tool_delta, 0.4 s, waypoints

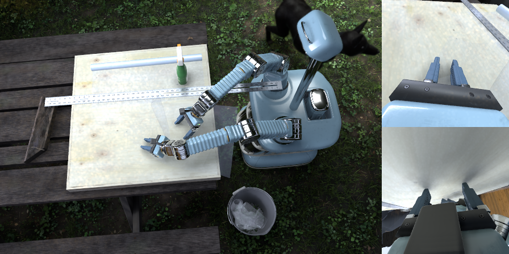R -121 1610 661, -57 76 -31, 48 0 -88, 80. L -296 1610 589, -80 51 32, 37 0 93, 29. Camera 2429, -5 92 39, 100 5 0

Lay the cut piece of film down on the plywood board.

R503500504500501500499 L497474500514499492500
